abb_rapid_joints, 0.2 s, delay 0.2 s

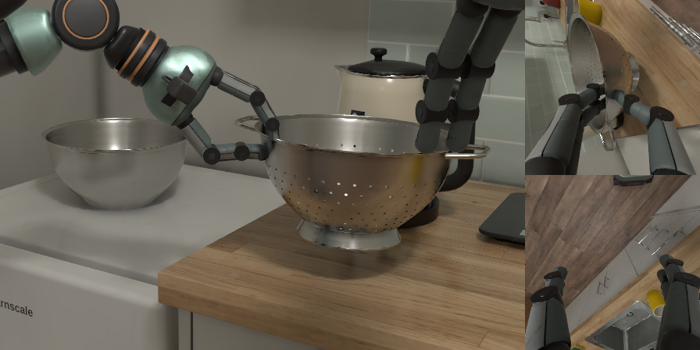R joints 57 0 58 0 -116 -90, 658 -238 1162, 0 0 -100, 0 100 0, 126, tips 0 -75 146, 12 74 147, -12 74 147. L joints 6 -2 106 6 -58 -10, 632 200 1072, 81 -12 -58, -57 8 -82, 2, tips 0 11 143, 12 -8 147, -12 -7 146. Torso joints 885. Camera 401 -628 1271, 26 93 -27, 96 -26 2
T_ROB_R: MoveAbsJ [57.5,0.0,58.4,0.0,-115.8,-90.0], vmax, fine, tool0;
T_ROB_R: g_MoveTo 126.1;
T_ROB_R: Set_thumb [0.0,-74.9,145.6];
T_ROB_R: Set_index [11.5,73.6,146.7];
T_ROB_R: Set_middle [-11.5,73.6,146.7];
T_ROB_L: MoveAbsJ [6.2,-2.3,105.6,6.1,-57.5,-9.6], vmax, fine, tool0;
T_ROB_L: g_MoveTo 1.6;
T_ROB_L: Set_thumb [0.0,11.5,143.4];
T_ROB_L: Set_index [11.5,-7.7,147.0];
T_ROB_L: Set_middle [-11.5,-6.7,146.3];
Set_torso [885.2];

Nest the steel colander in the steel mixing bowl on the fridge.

T_ROB_R: MoveAbsJ [57.3,0.0,58.8,0.0,-116.0,-90.0], vmax, fine, tool0;
T_ROB_L: MoveAbsJ [3.8,-2.2,108.4,5.3,-56.7,-8.7], vmax, fine, tool0;
T_ROB_L: g_MoveTo 0.0;
T_ROB_L: Set_thumb [0.0,-5.4,135.4];
T_ROB_L: Set_index [11.5,12.3,136.0];
T_ROB_L: Set_middle [-11.5,9.5,137.7];
